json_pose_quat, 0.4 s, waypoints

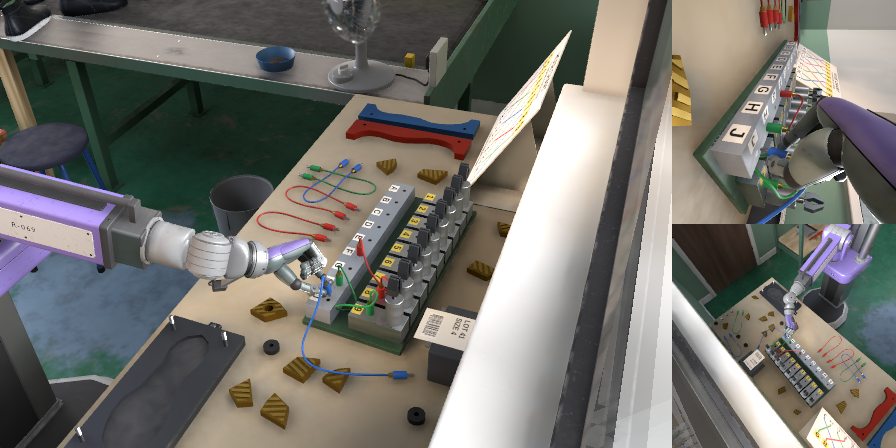R 702 206 81, 78 4 -63, 4 99 11, 0, tips 19 38 122, 16 63 122, 7 33 73, -8 29 67, -17 31 58. Base. Camera 1142 -647 962, -34 71 -61, 92 40 -4
{"arm": {"position": [0.702, 0.206, 0.081], "rotation": [0.429, 0.041, 0.901, 0.043], "gripper": 0.000, "thumb": [0.019, 0.038, 0.122], "index": [0.016, 0.063, 0.122], "middle": [0.007, 0.033, 0.073], "ring": [-0.008, 0.029, 0.067], "little": [-0.017, 0.031, 0.058]}, "base": [0.000, 0.000, 0.000]}

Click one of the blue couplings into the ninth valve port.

{"arm": {"position": [0.703, 0.206, 0.076], "thumb": [0.019, 0.046, 0.120], "index": [0.016, 0.056, 0.121], "ring": [-0.008, 0.029, 0.064], "little": [-0.016, 0.031, 0.060]}}
